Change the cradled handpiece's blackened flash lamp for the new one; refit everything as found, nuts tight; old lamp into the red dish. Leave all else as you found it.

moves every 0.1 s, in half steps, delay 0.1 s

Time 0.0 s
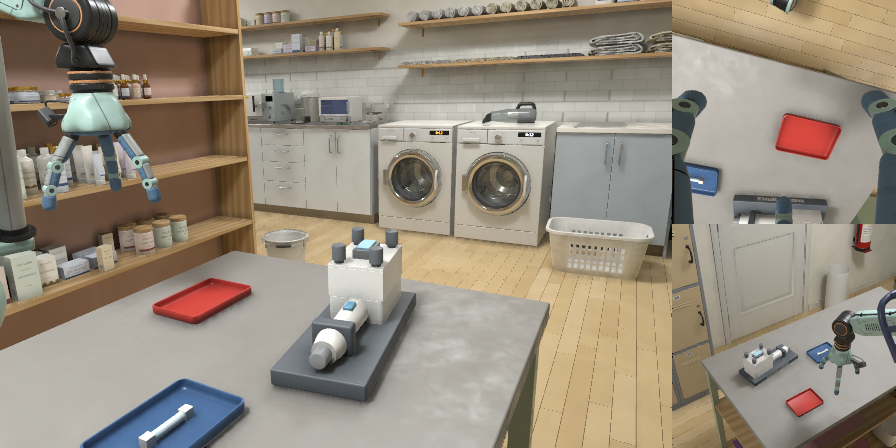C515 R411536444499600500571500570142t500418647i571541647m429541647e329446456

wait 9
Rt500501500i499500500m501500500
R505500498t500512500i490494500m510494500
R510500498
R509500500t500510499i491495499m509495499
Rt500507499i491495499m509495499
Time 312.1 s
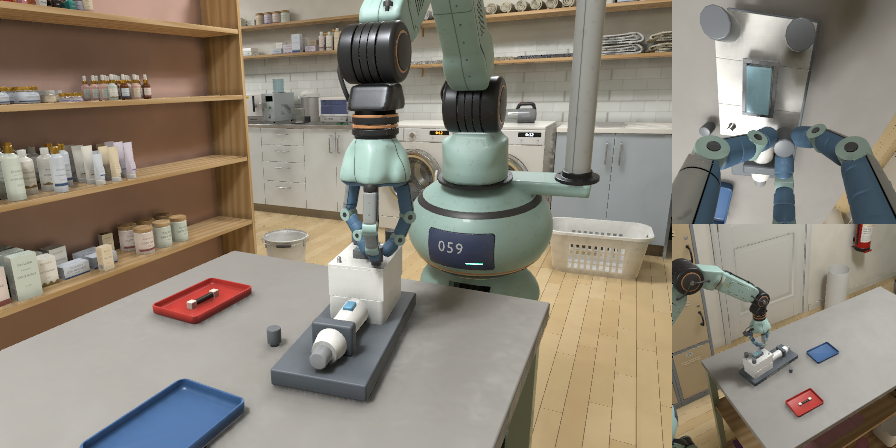C515 R512553418500600500565501424014t500485646i513508646m487508646e545441482

R502498501498616499500
R500498500500618500500
R501500498500618500500
R501498498498618499500
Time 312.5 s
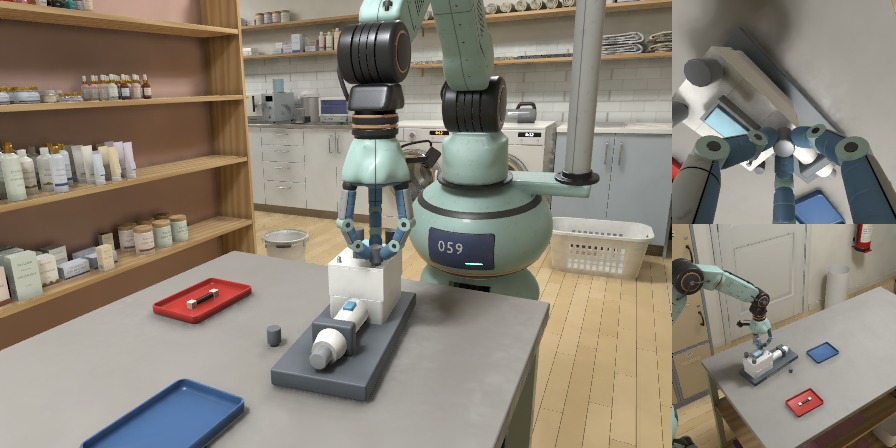C515 R512553418500600500482500402014t500485646i513508646m487507646e545441482

R500498500498618499500
R501498498500618500500
R501498498500618500500
R501498498498620499500
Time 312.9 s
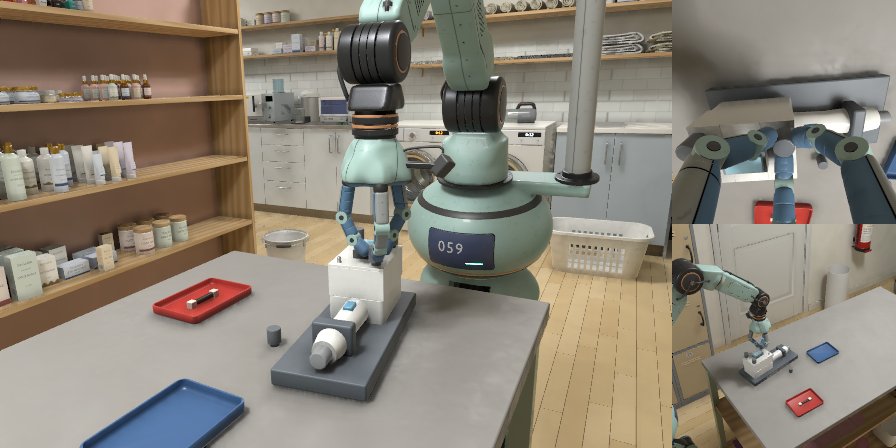C515 R512553418500600501413500451014t500485646i513508646m487507646e545441482

R501498498498618499500
R501498498500618500500
R501498498500618500500
R501498498500618500500
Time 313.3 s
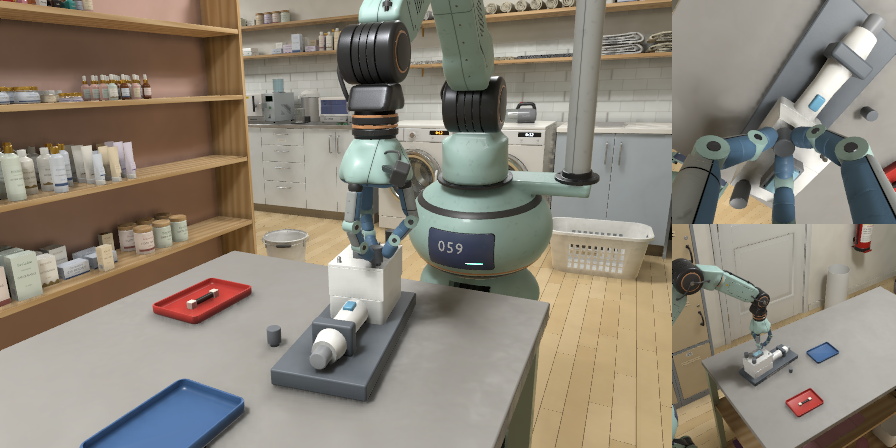C515 R512553418500600500404500527014t500485646i513508646m487507646e545441482

R500498500500618500500
R500498500500616500500
R500498500500612500500t500509496i488493494m511493494
R500496500499592502500t500503499i496498498m504498498
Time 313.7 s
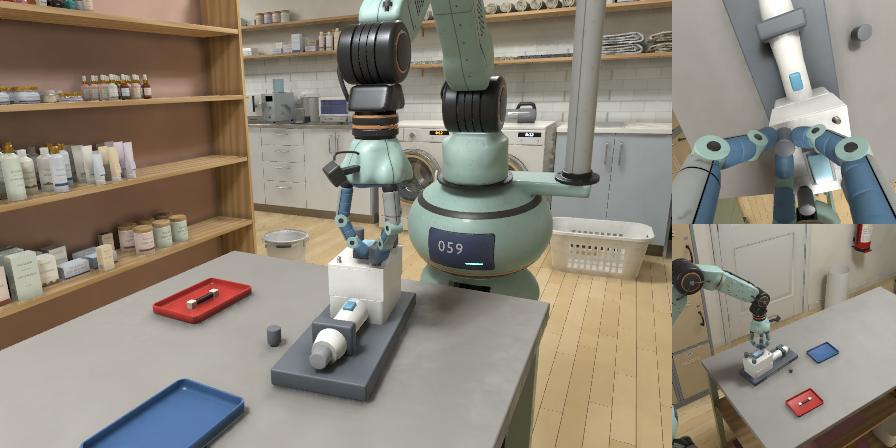C515 R512553418500600501471499596014t500485646i513508646m487508646e545441482

R500494500499560502500t500499500i501501500m499501500
R500494500500512500500t500497500i502502500m497502500
R500496500500464500500t500495500i504502500m496502500
R500498500500422500500t500494500i505503500m495502500
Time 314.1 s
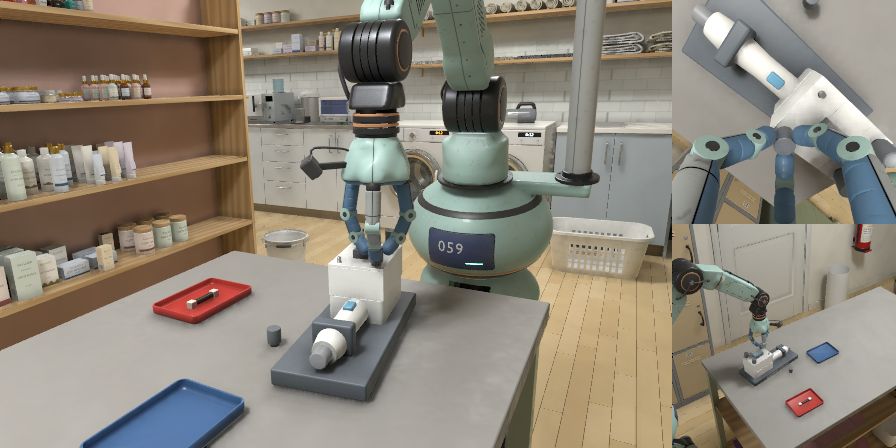C515 R512552418500600500514500599018t500483646i515509647m486509646e546441482

R500500500500394500500t500496500i504502500
R500500500500384500500
R500500500500382500500
R500500500500382500500
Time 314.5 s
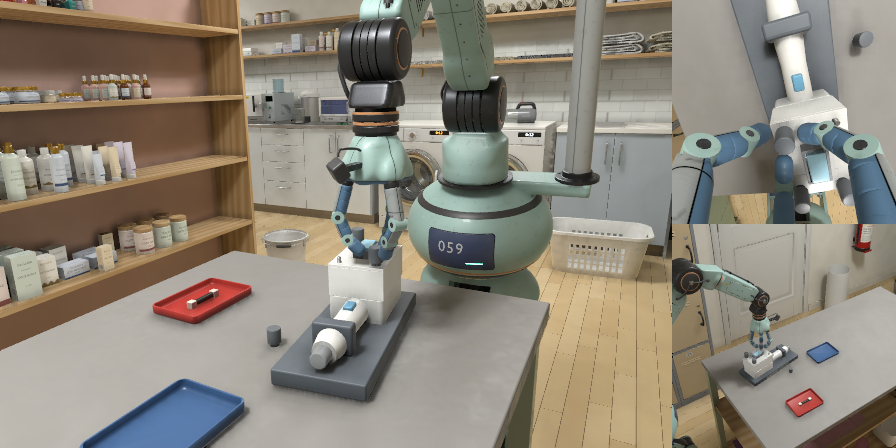C515 R512552418500600500456500590028t500478646i519511647m481511646e546441482

R500500500500382500500
R500500500502384501500
R500500500502384501500
R500502500500382500500
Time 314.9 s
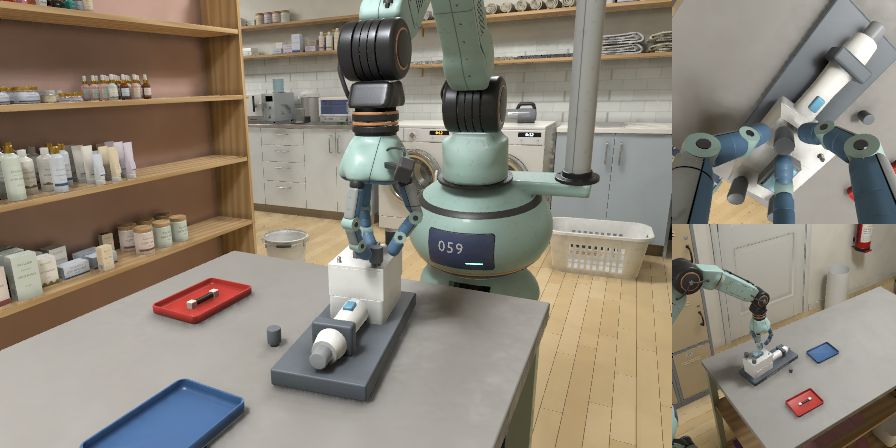C515 R512552418500600500402500522029t500478646i520512647m481511646e546441482

R500500500500382500500
R500500500500382500500
R500500500500382500500
R500500500500382500500
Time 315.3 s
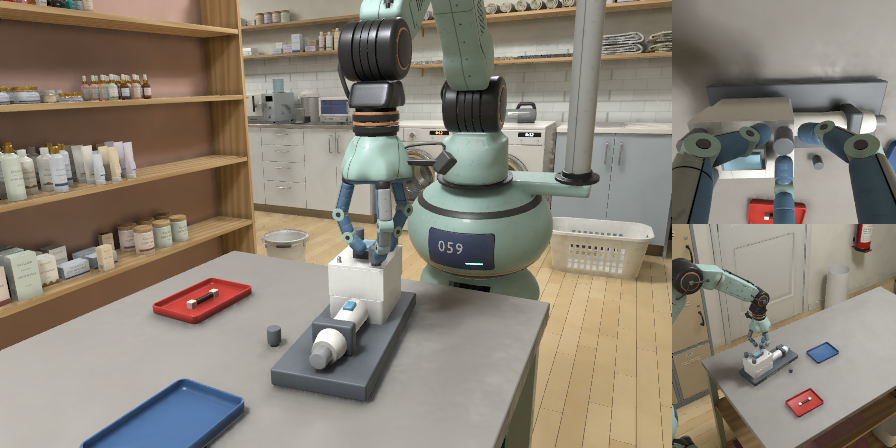C515 R512552418500600500429500430029t500478646i520512647m481511646e546441482

R500500500502382501500
R500500500502384501500
R500500500500384500500
R500500500500382500500
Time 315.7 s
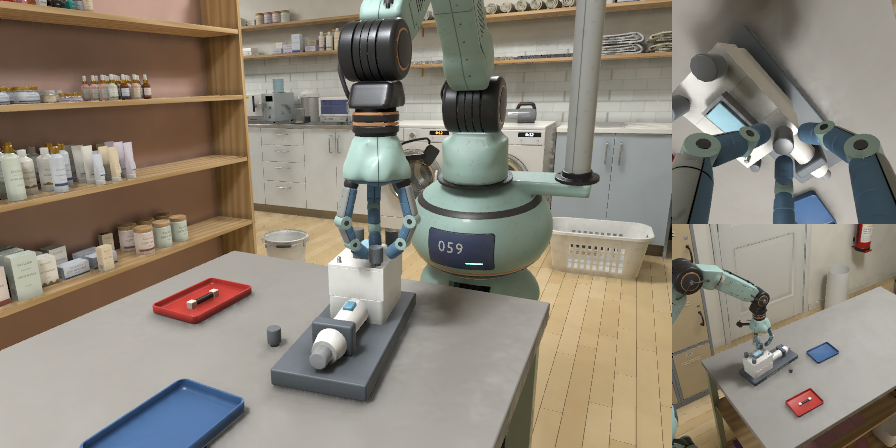C515 R512552418500600500510500401029t500478646i520512647m481511646e546441482

R500500500500382500500
R500500500500384500500
R500500500500382500500
R500500500501382503500
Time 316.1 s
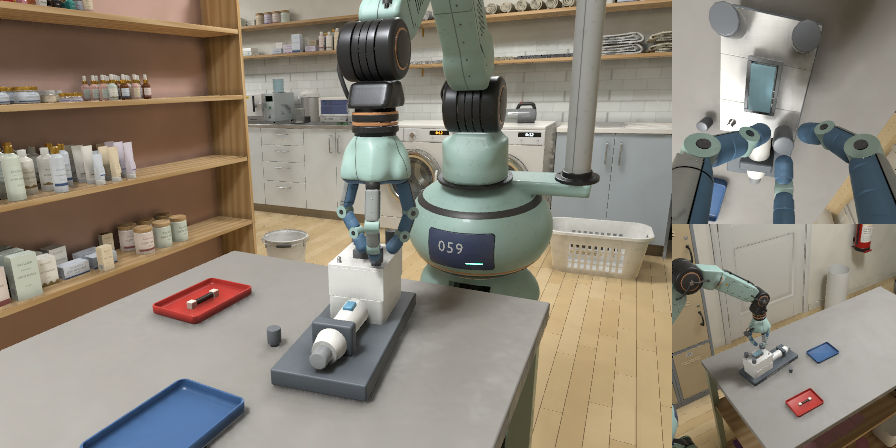C515 R512552418500600500584500445029t500478646i520512647m481511646e545441482

R500500500499382502500
R500500500500382500500
R500500500500388500500t500505500i495497500m504498500
R500502500500408500500
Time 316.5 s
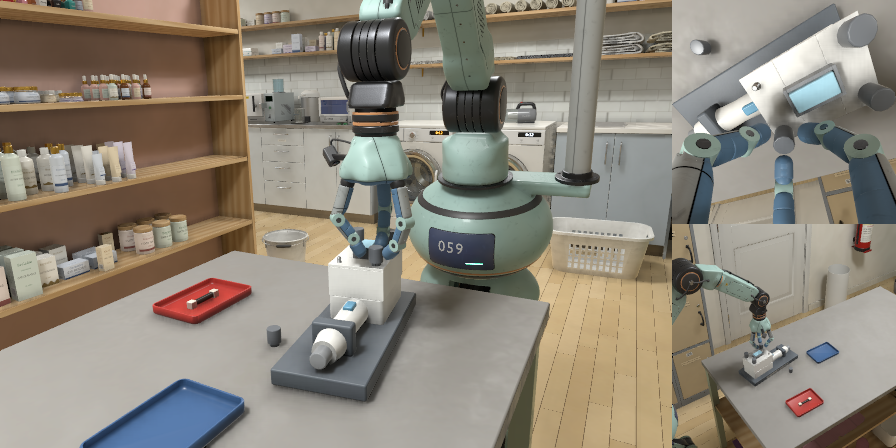C515 R512552418500600500595500530029t500478646i520512647m481511646e546441482

R500504500500434500500m504498500
R500502500500466500500m502499500
Rt500504499i495497498m505497498
R500500500t500508497i489494494m510494495
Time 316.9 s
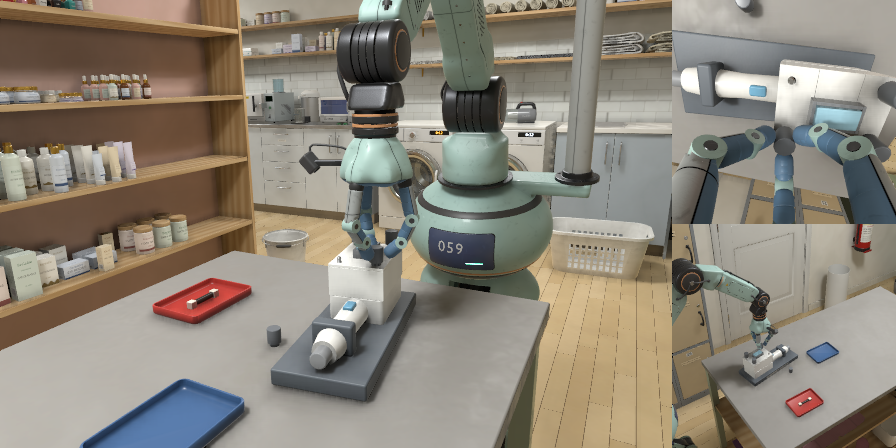C515 R512553418500600500568500573019t500483646i515509647m485509646e545441482

Rt500507497i491494495m508495496
R500500500500504500500t500508496i489493494m510494495
R500500500500524500500t500508496i488492493m510494494
R500500500500548500500
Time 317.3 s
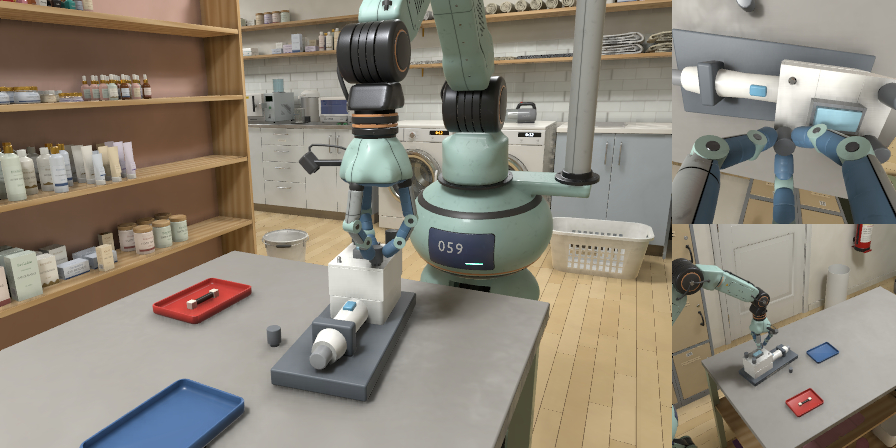C515 R512553418500600500569500573015t500485646i514508646m487508646e545441482

R500500500500578500500t500508496i487493493
R500500500500604500500
R500498500500616500500t500509495m511494494
R500498500500620500500t500511495i485492491m512493493
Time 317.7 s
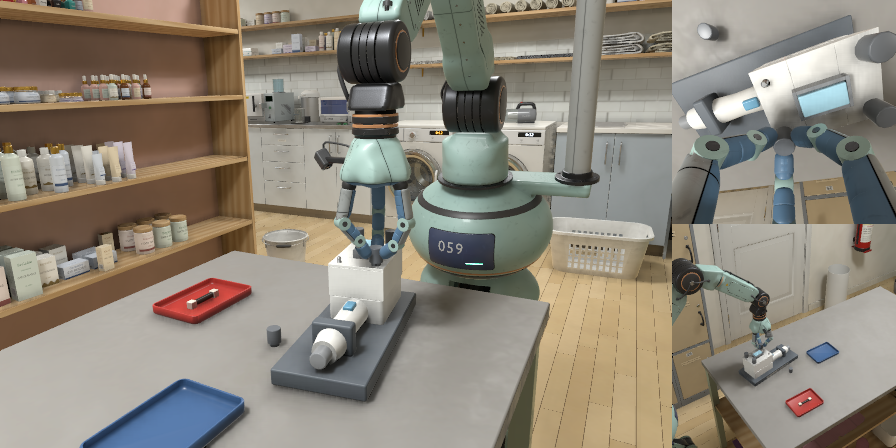C515 R512553418500600500597500526014t500485646i514508646m487507645e545441482

R500500500500620500500t500512494i483491490m514492492
R500498500500616500500t500513493i482490489m515491491
R500498500500618500500
R500498500498618499500
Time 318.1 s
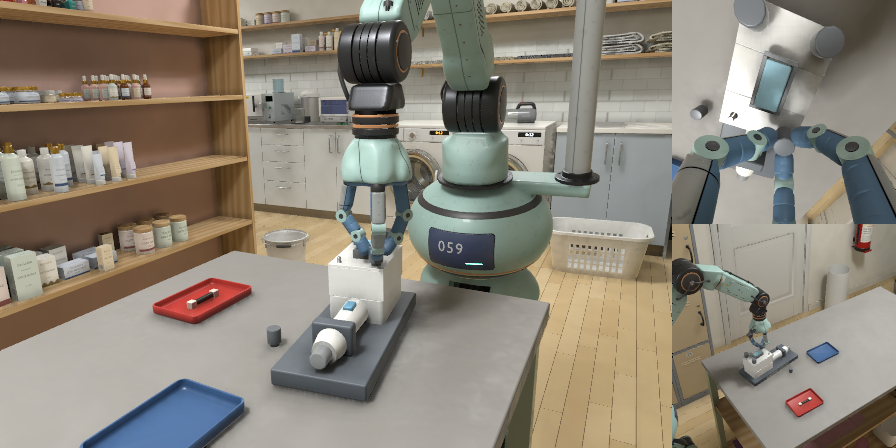C515 R512553418500600500586500450014t500485646i513508646m487507645e546441482

R502498501498618499500
R502498501500618500500
R501498498501618498500
R501498498498620499500
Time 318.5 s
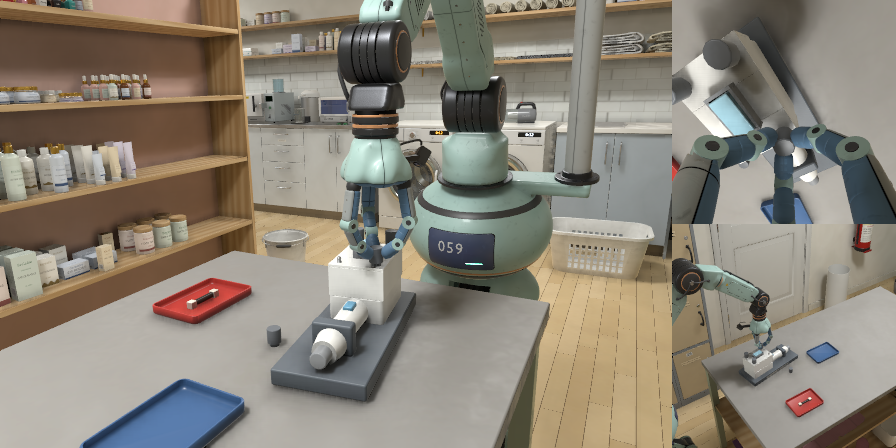C515 R512553418500600500505500400014t500485645i513508646m487507645e546441482

R502498501498618499500
R503498499500618500500
R501498498500618500500
R501498498498616499500
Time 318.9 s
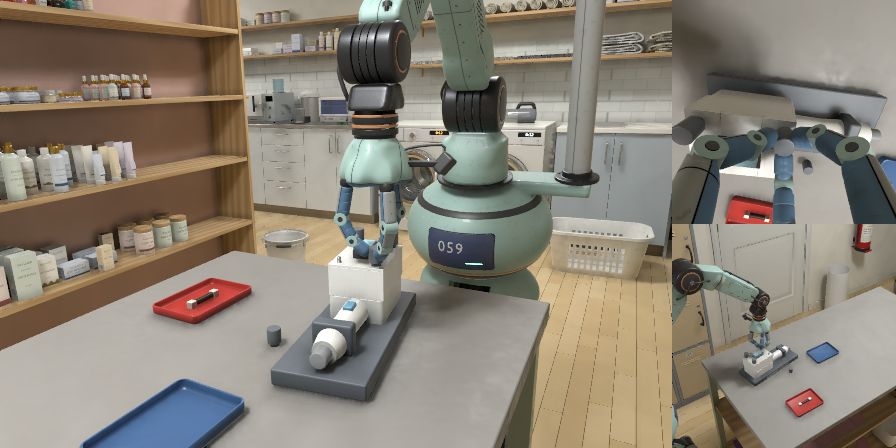C515 R512553418500600501425500434014t500485645i513508646m487507645e545441482

R501498498498616499500
R501498498500618500500
R501498498500618500500
R501498498500618500500
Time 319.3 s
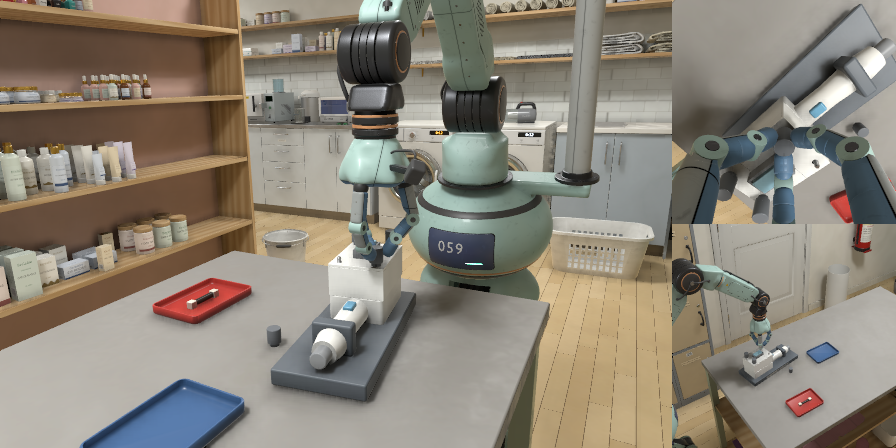C515 R512553418500600500400500505014t500485645i513508646m487507645e545441482

R501498498498618499500
R501498498498618499500
R500498500500618500500
R501496498500614500500t500509496i487492493m512494494
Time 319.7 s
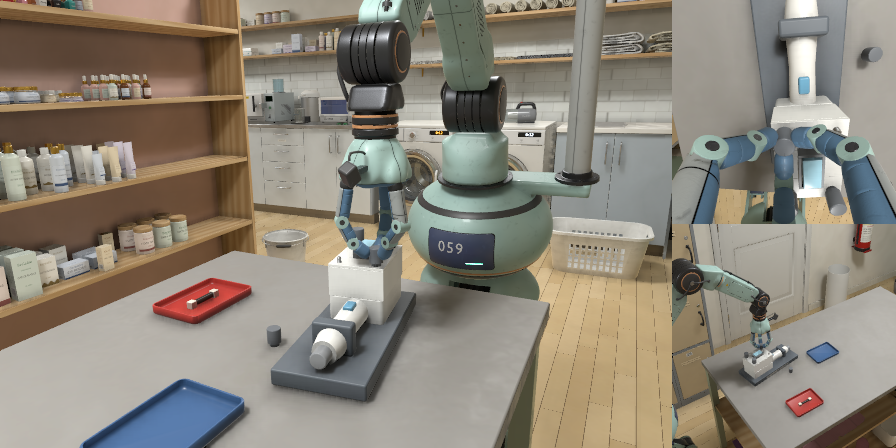C515 R512553418500600500450500587014t500485645i513508646m487507645e545441482

R501494498500592500500t500503499i495497498m504498498
R500494500500560500500t500499500i501501500m499500500
R498494499500510500500t500497500i502502500m497501500
R500496500500464500500t500496499i503502499m497501499
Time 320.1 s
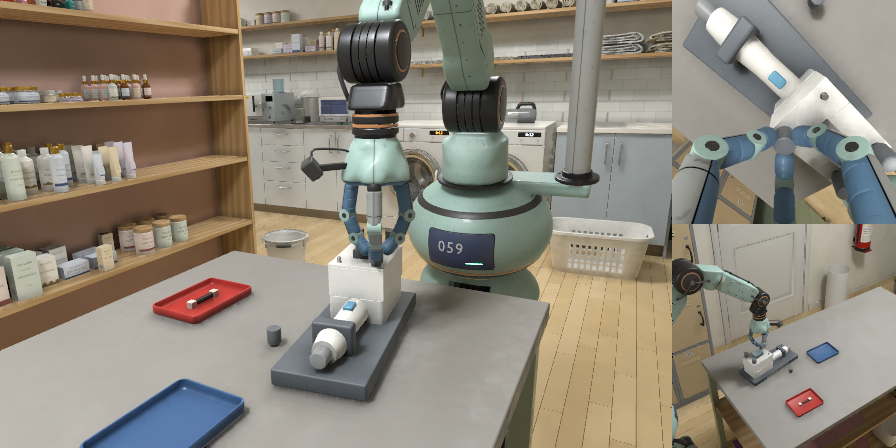C515 R512553418500600500516500599016t500484646i515508647m487508646e545441482

R500498500500424500500i502501499m498501499
R500500500499398502500i502501500m498501500
R500500500499388502500t500498501i502501500m498502501
R500500500500384500500m497502501
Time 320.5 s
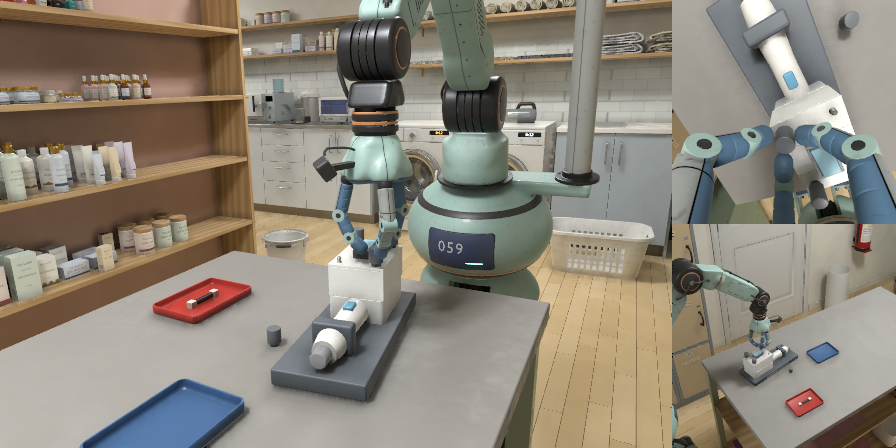C515 R512552418500600500467500594023t500480645i517510646m484509645e546441482

R500500500502384501500t500498501i502501500
R499500502502386501500m498501501
R500500500500386500500i501500501
R500500500500386500500
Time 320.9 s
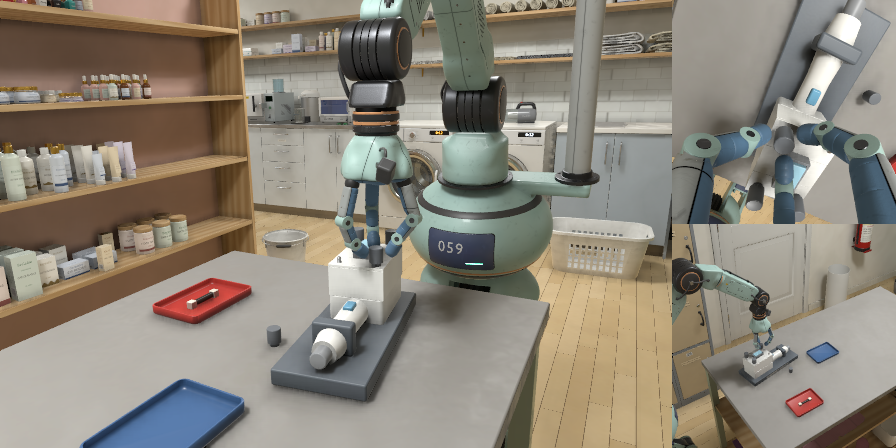C515 R512552418500600500407499536028t500478646i519511646m481511646e546441482

R500500500500386500500
R500500500500386500500
R500500500500384500500
R500500500502386501500
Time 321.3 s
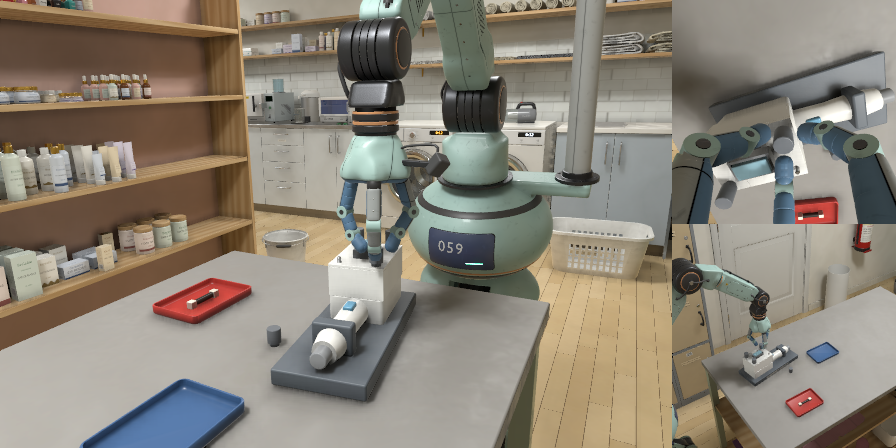C515 R512552418500600500412500452029t500478646i519511647m480511647e546441482

R500500500502388501500
R500500500500386500500
R500500500500384500500
R500500500500384500500
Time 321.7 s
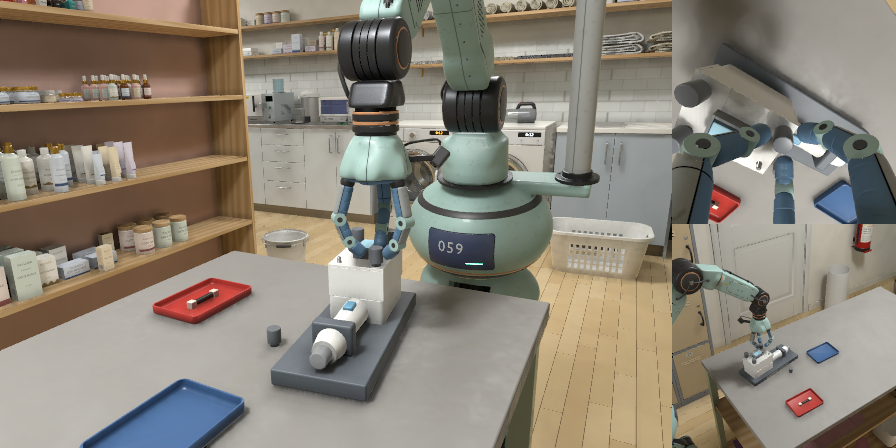C515 R512552418500600500479500402029t500478646i519511647m480511647e546441482

R500500500502386501500
R500500500502386501500
R500500500500386500500
R500500500500390500500t500504501i495497500m504497500
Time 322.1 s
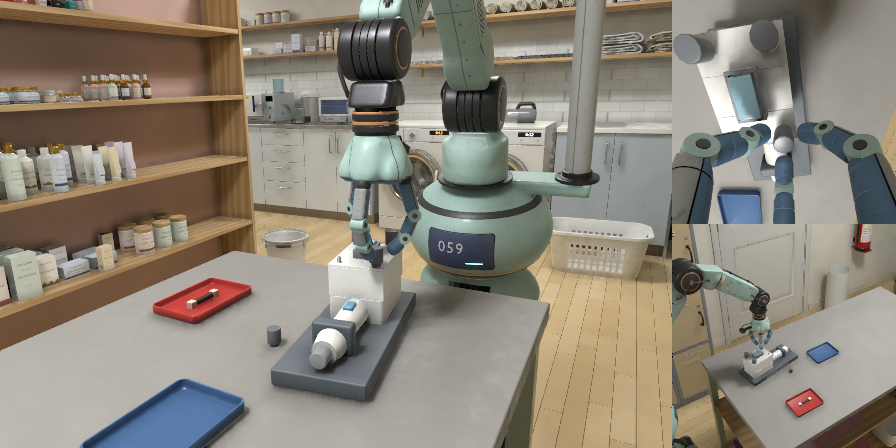C515 R512552418500600501561500421029t500478646i519511647m480511647e546441482

R500502500500410500500
R500504500500436500500t500504500i495497500m505497500
R500504500500466500500i498499499m502499499
Rt500506498i493496497m507496497
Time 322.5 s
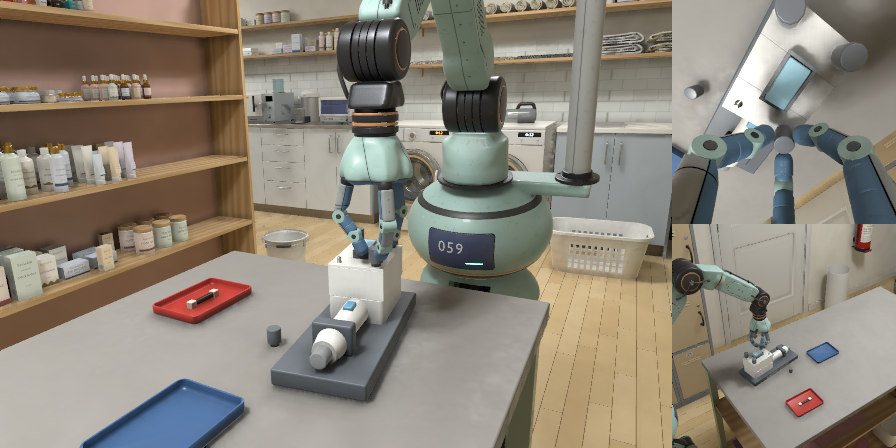C515 R512553418500600500597500476020t500482647i515509647m484509647e545441482

R500500500t500510496i487493493m512493494
Rt500508496i489494494m510495495
R500500500500504500500t500510495i486492492m512493493
R500500500500524500500t500513493i483490489m516491490
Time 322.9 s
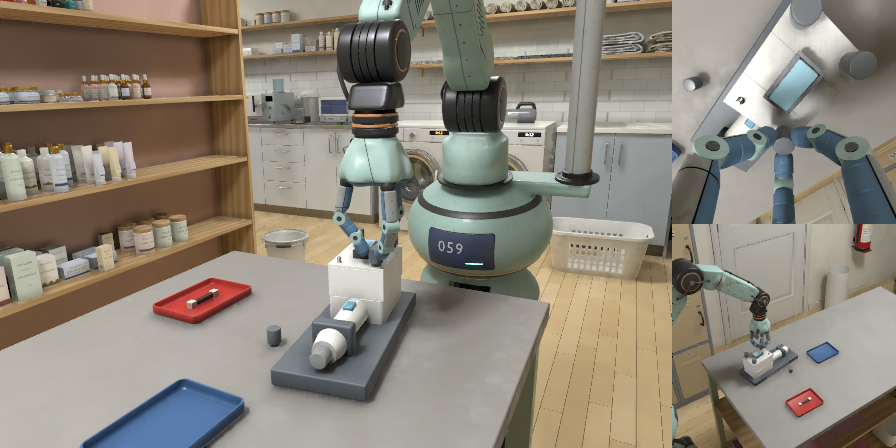C515 R512553418500600500598500481015t500484646i513508646m487507646e545441482

R500498500500548500500i482490489
R500498500500576500500
R500498500500600500500
R500498500500608500500t500514493i481489488m517490489
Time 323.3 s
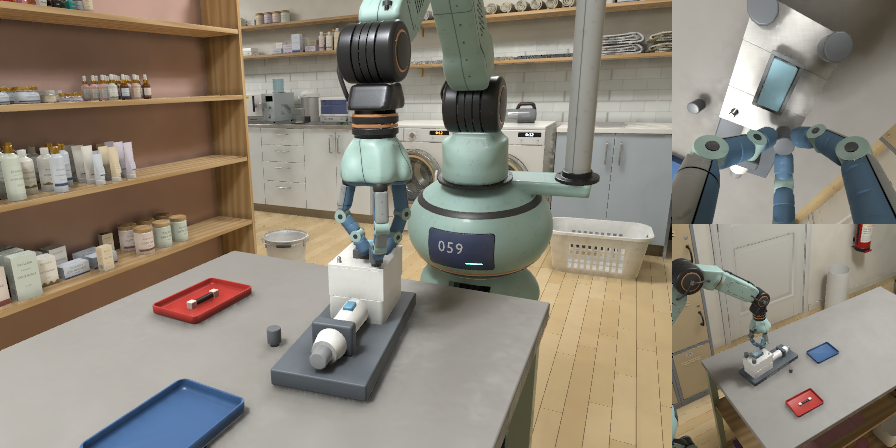C515 R512553418500600500586500449014t500485646i513508646m487507645e545441482

R500498500500610500500t500516491i479488486m519489487
R500498500500610500500t500518490i477486484m522488485
R500498500500610500500t500519489i476486483m523487484
R500498500500612500500
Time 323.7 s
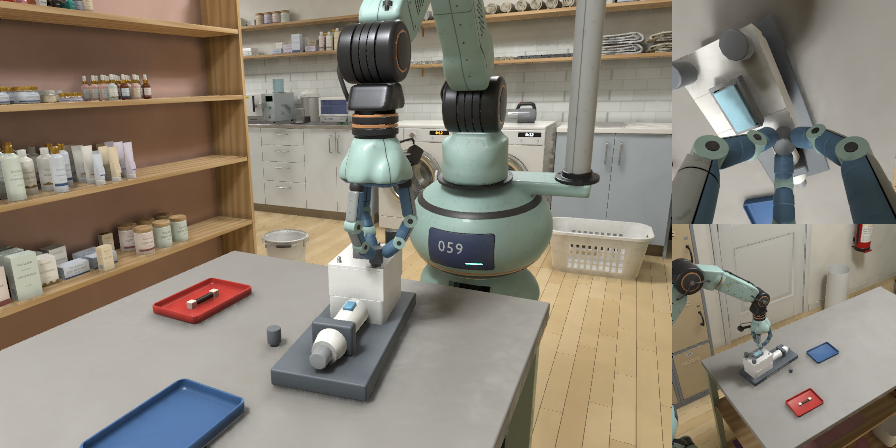C515 R512553418500600501521501402013t500485646i513507646m488507645e545441482

R500498500498612499500
R500498500498610499500
R500498500500610500500
R501498498500592500500
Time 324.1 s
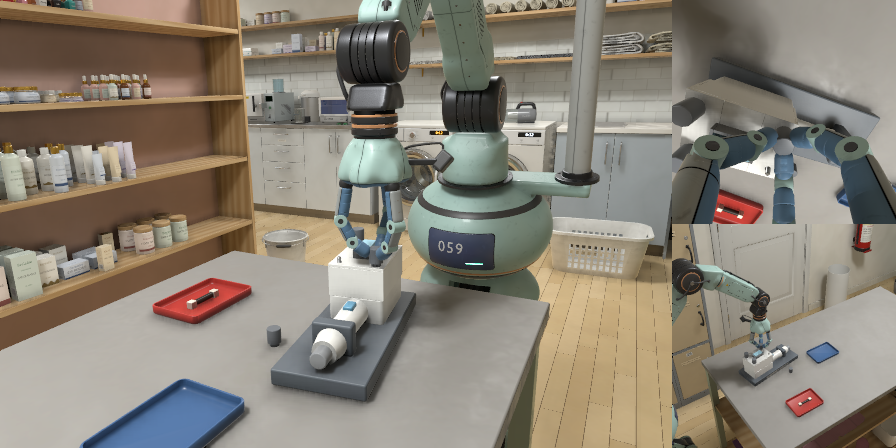C515 R512553418500600500441500419013t500485645i513507646m488507645e545441482

R501498498500572500500
R500498500500566500500
R501498498500566500500
R501498498500564500500t500516491i478488486m520488487
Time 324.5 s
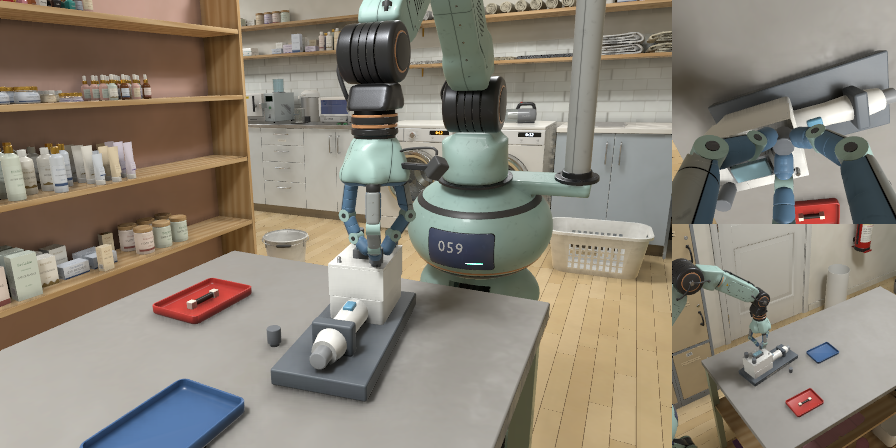C515 R512553418500600501405500468013t500485645i513507646m488507645e545441482

R501498498500564500500t500514493i481490488m516490489
R501498498500564500500t500516492i479489487m519488488
R501498498500564500500t500518490i476488484m521486485
R501498498499564502500t500519490i474488483
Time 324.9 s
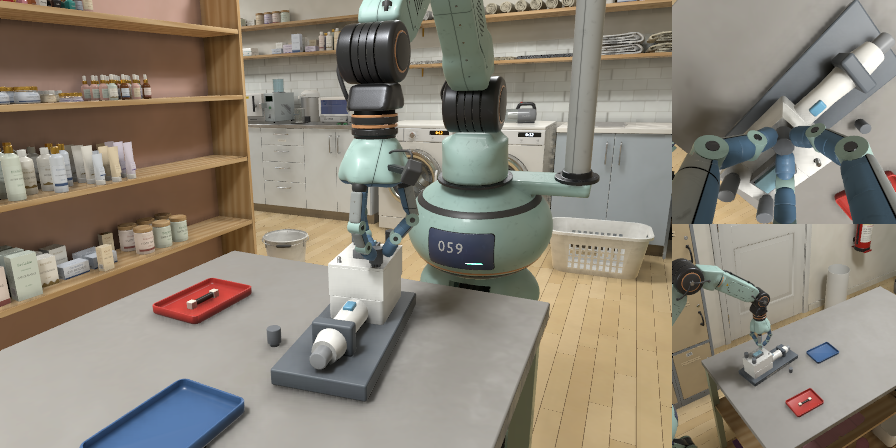C515 R512553418500600501401500516013t500485645i513506646m488508645e545441482

R501498498499562502500m520484484
R501498498498546499500m519483485
R499498497498532499500
R499498497500524500500i472491482m518481485
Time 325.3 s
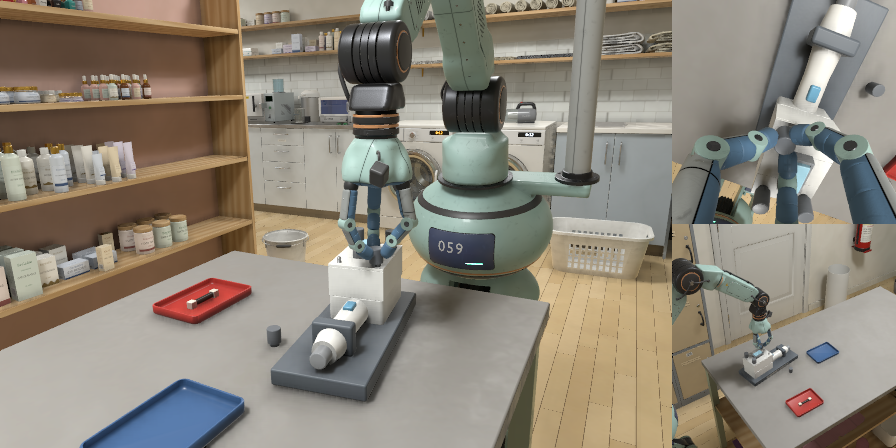C515 R512553418500600500417500555013t500486645i515505646m490510645e545441482

R500500500500500500500
hold
Ri471492482m516481485
hold
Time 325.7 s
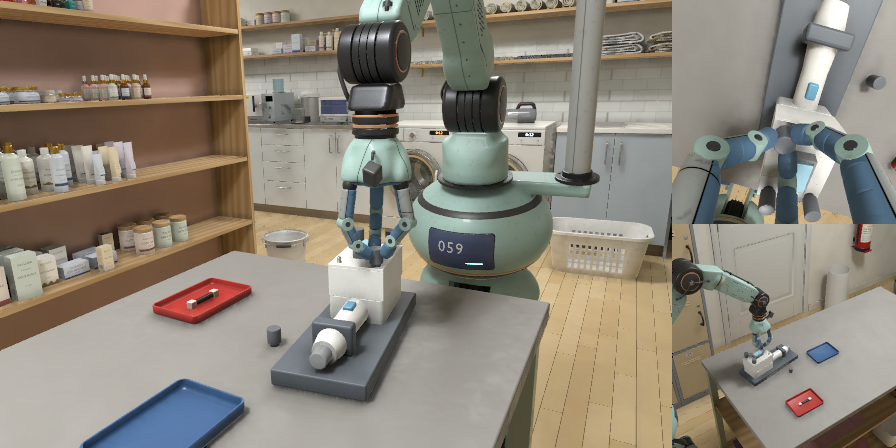C515 R512553418500600500420500559013t500485646i515505646m491509645e545441482

hold
Rt501517490i472491482m517482486
Rt500509496i486496493m508491494
Rt500499500i500500501m499500500
Rt500498500i502501500m498501500
Rt500496500i503502500m496502500
Rt500493500i505505499m493502500
Rt500493500i505506500m492502501
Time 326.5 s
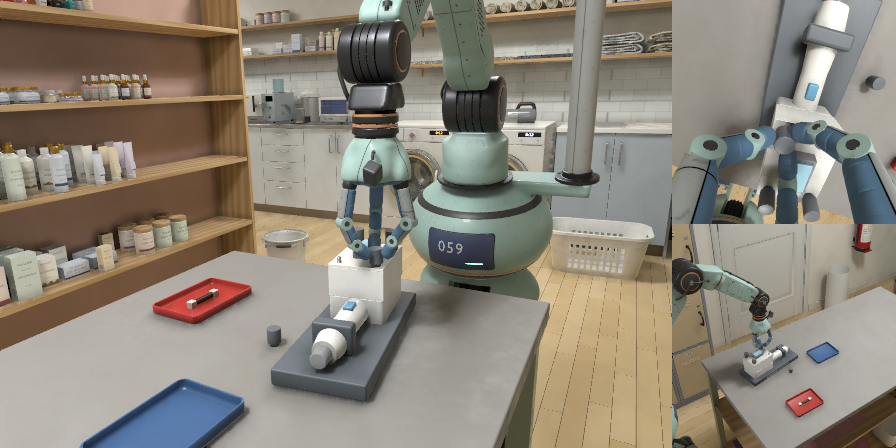C515 R512553418500600500419500559019t500482646i517506646m488511645e545441482

Rt500496500i503504500m493501501
Rm496500501
R500488500t500500501
R500468500
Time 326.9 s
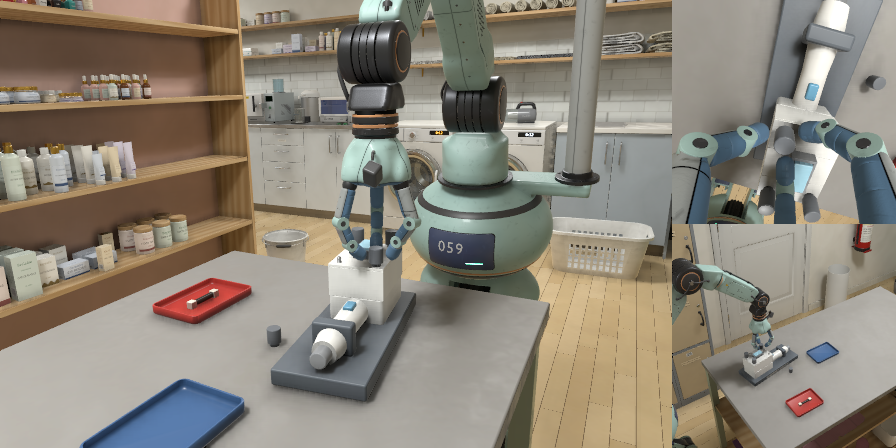C515 R512553418500600500420500559031t500476646i521511646m480512646e545441482

R496456500500492500500
R489456499500480500500
R470472497500462500500
R445498493500446500500
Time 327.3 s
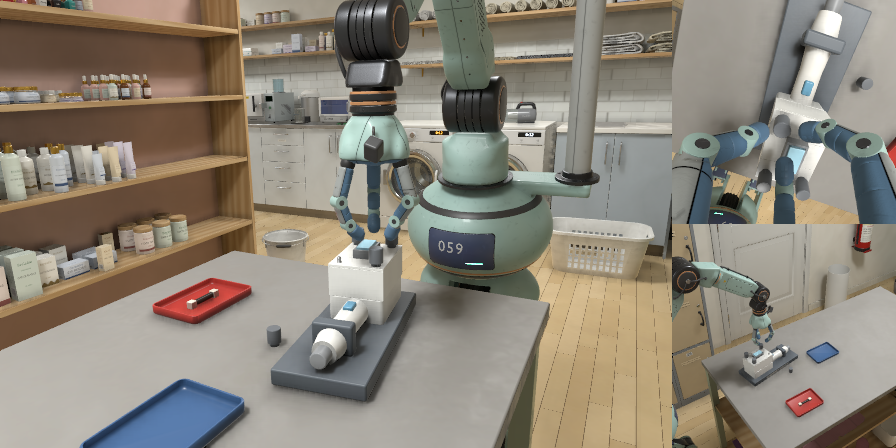C515 R511546418500600500417500556032t500476647i521511646m480512646e547438485

R422524491502426501500
R410542489502412501500
R405558489500402500500
R407568490499398502500
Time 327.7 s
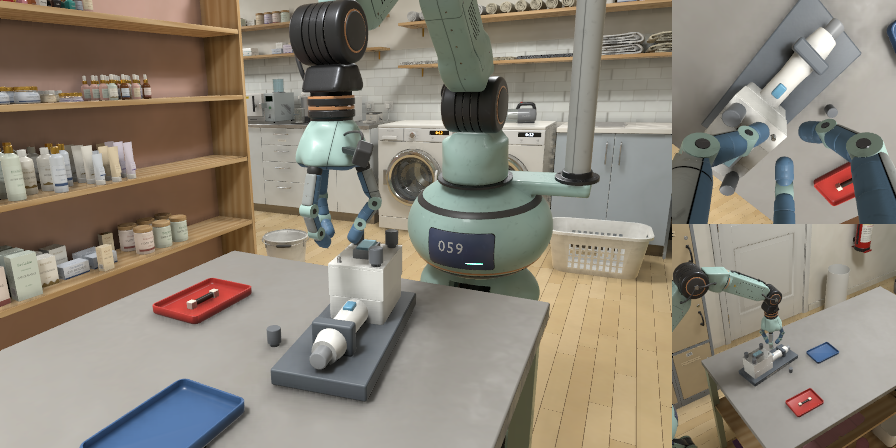C515 R496548416500600501400500503032t500476647i521511646m480512646e538446480

R421576493499400502500
R441580493499408502500
R462572495499426502500
R482552496499448502500
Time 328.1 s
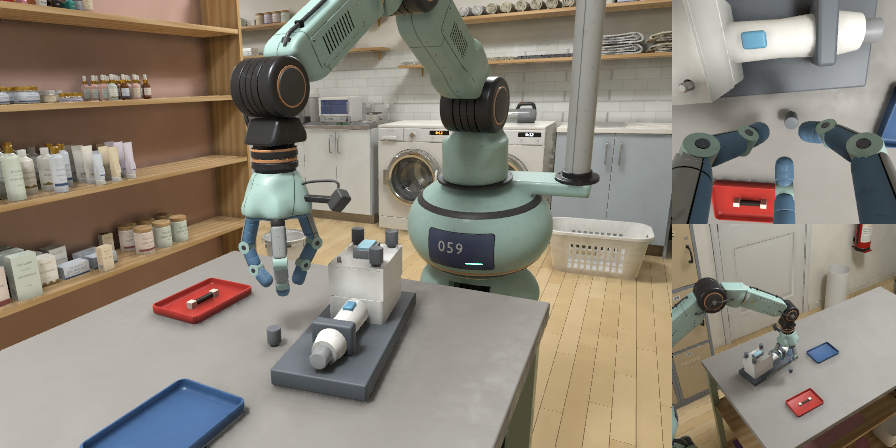C515 R478565414501600501424501436032t500476647i521511646m480512646e527461474

R494530499500470500500
hold
R500502500
R500500500499500502500
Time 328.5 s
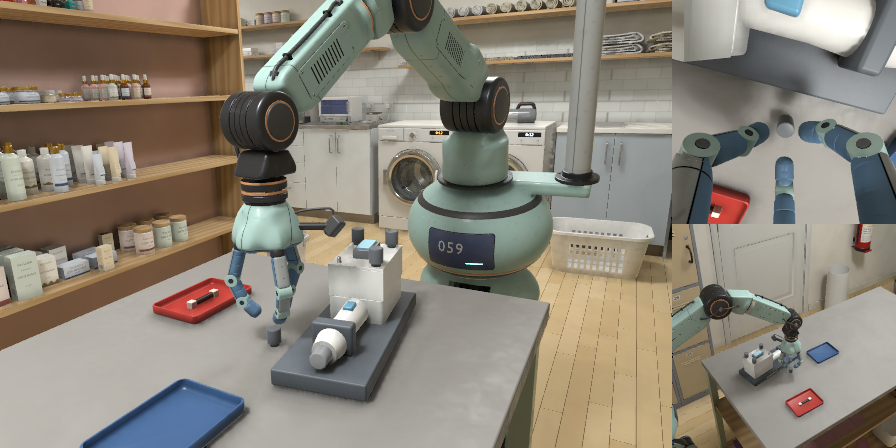C515 R476572414501600501442501418032t500476647i521511646m480512646e524466472

hold
hold
R503510499
R501526498
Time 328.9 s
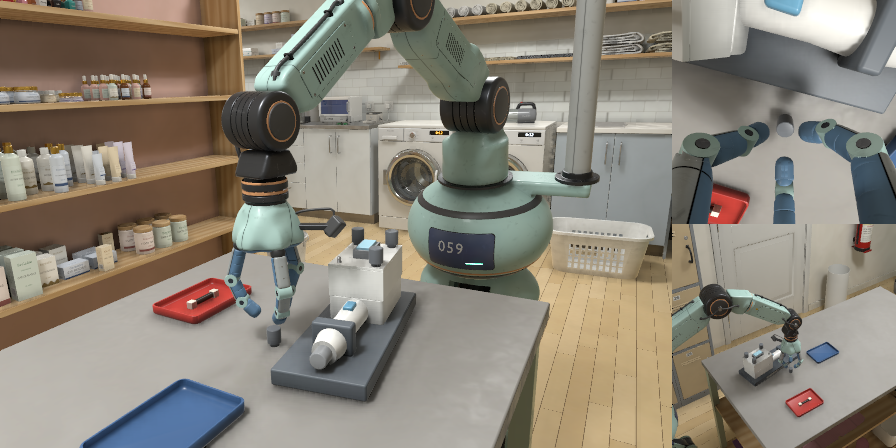C515 R476572414500600500443500418032t500476647i521511646m480512646e524466472

R501534498
R501532498
R500520500
R500510500
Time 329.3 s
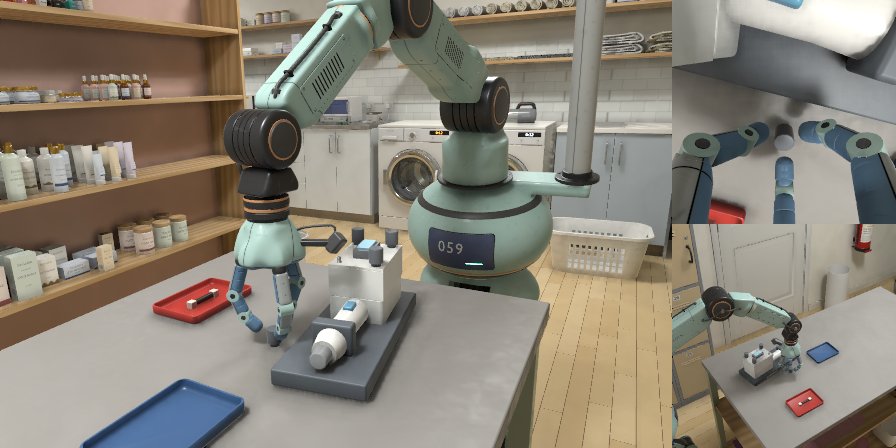C515 R476579414500600500443500418032t500476647i521511646m480512646e523469471

hold
Rt500502499i499501500
Rt500506499i496499500m503498500
Rt500505500
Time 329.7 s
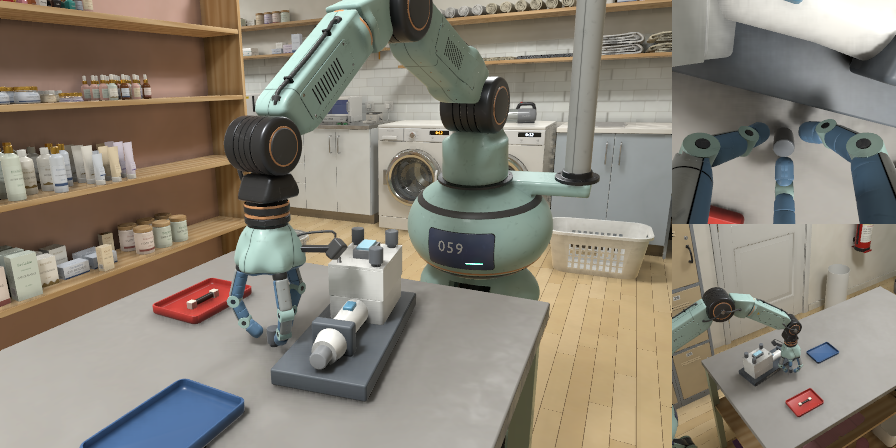C515 R476580414500600500442500418031t500477647i521512646m480512646e523470470

Rt500504500i496498500m503498500
Rt500504500i496498500m503498500
Ri496498500m503498500
Ri496498500m503498500
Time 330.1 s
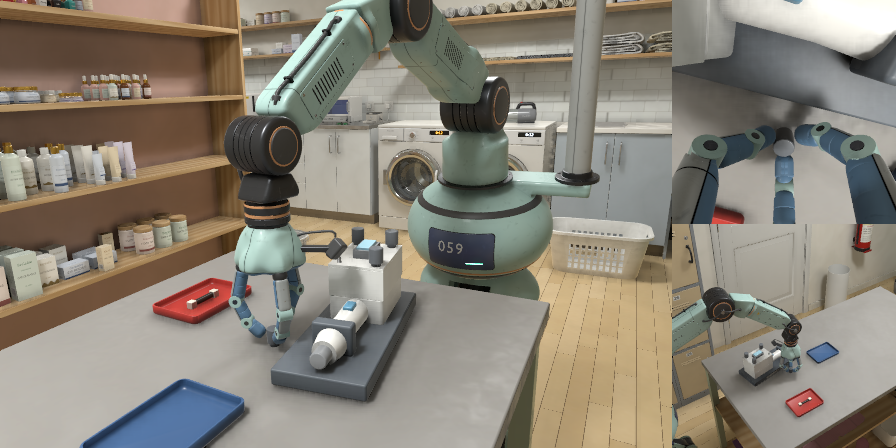C515 R476580414500600500442500418021t500483646i516510646m483510646e523470470

Ri498499499m501499499
Rt500506497i493496496m507495496
Rt500511495i487492493m513492493
Rt500512494i486491492m515492492
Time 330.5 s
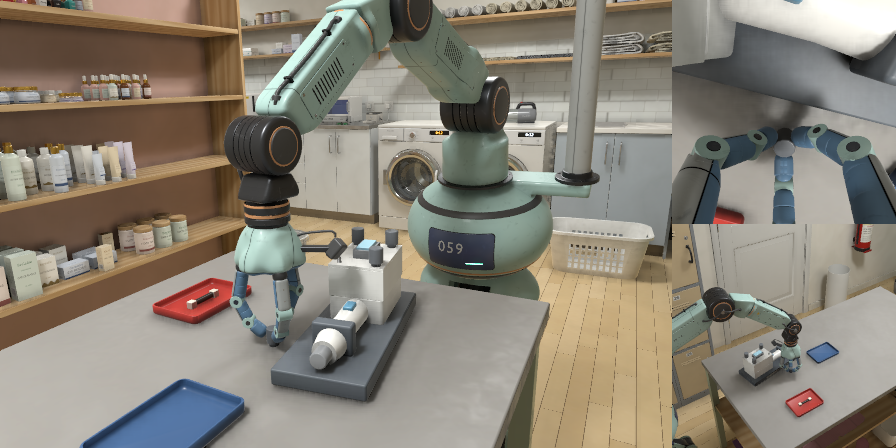C515 R476580414500600500442500418016t500485646i513508646m485508646e523470470

hold
hold
R500480500500490500500
R500460500500474500500i486493493
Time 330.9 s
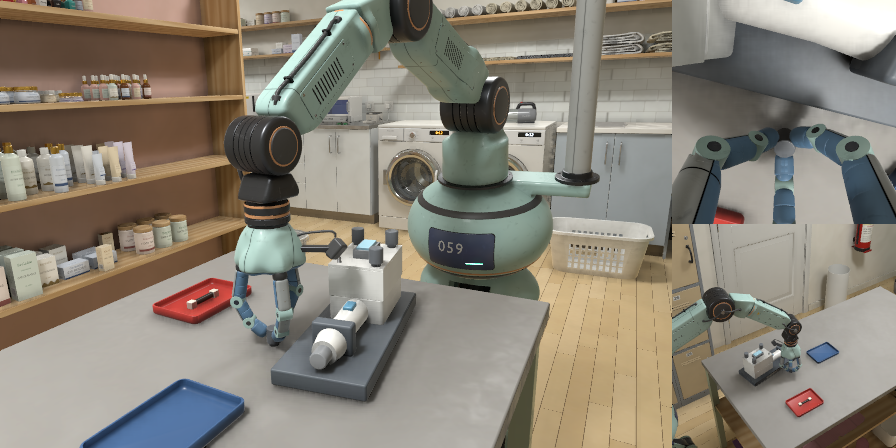C515 R476580414500600500442500418014t500486646i513507645m486508645e523470470

R505450503500444500500
R509448504500414500500
R513448506500400500500
R519450507502396501500
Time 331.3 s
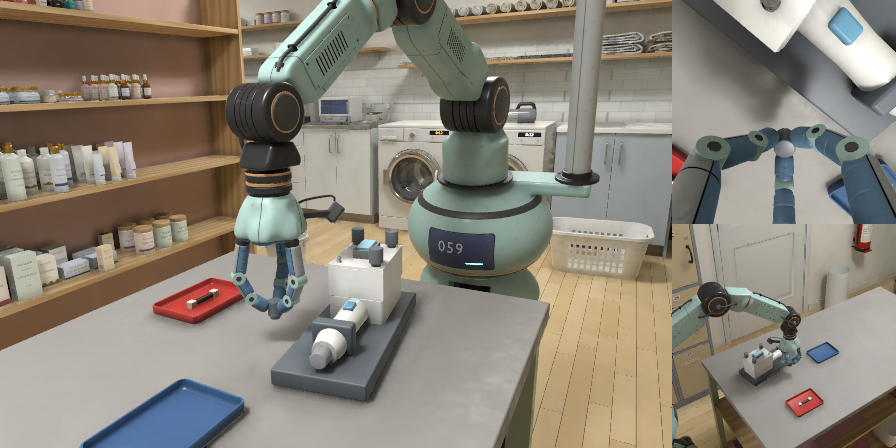C515 R477568414500600500489500401014t500486646i513507646m486508645e525464473

R524452510502396501500
R527454509503396499500
R531456510503396499500
R534458512500398500500
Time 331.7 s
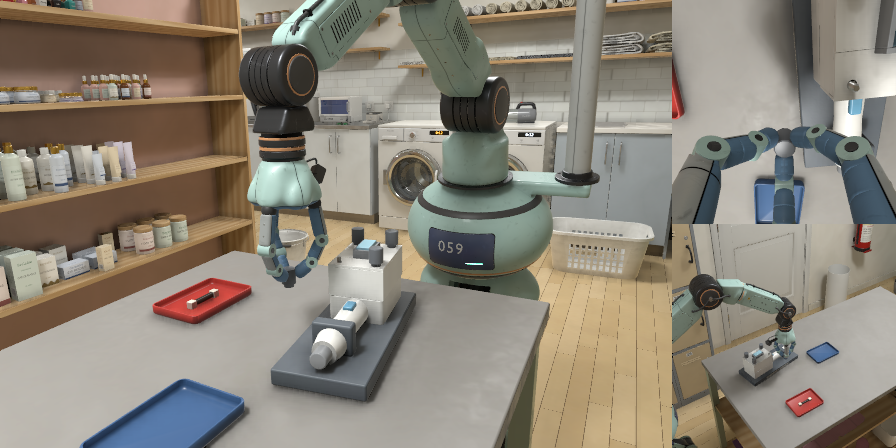C515 R482559416500600500555500417014t500486646i513507646m486508645e530455476

R536460513500396500500
R537462516503396499500
R540464515503398499500
R540468515500398500500
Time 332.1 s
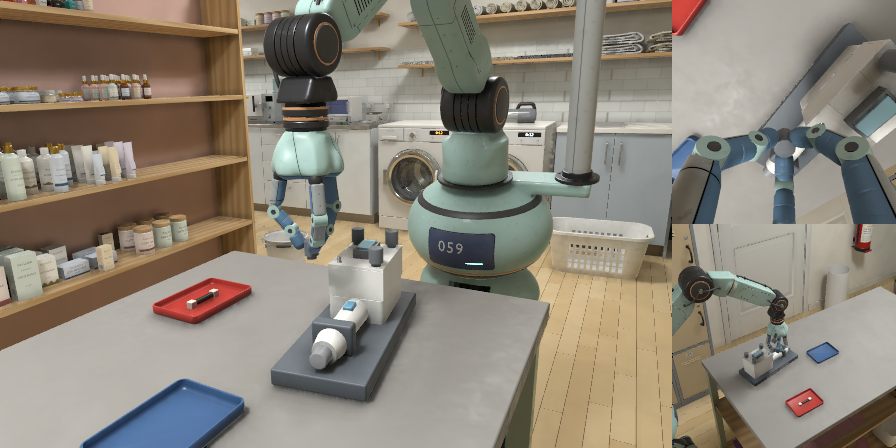C515 R490550419500600500598500479014t500486646i513507646m486508645e536447481

R540480515500406500500
R536492513501418498500
R522510509501438498500
R509522504500454500500
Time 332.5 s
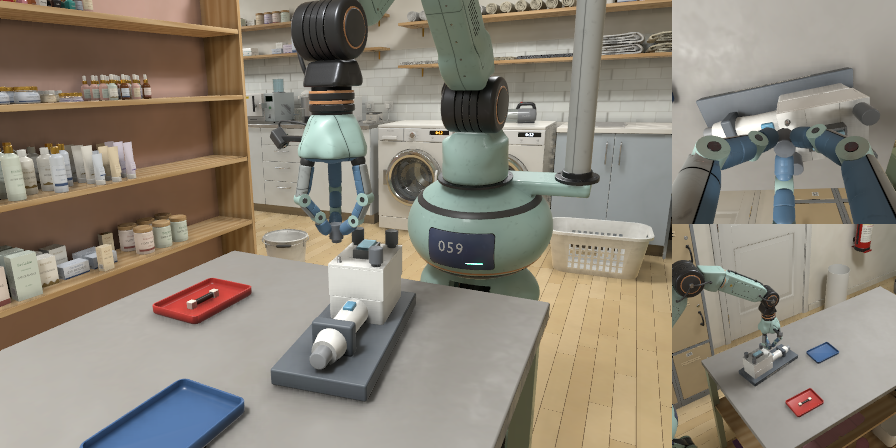C515 R499546422500600500585500553014t500486646i513507646m486508645e541440485

R502518501500476500500
R500506500500492500500
hold
Ri486493492m513491493
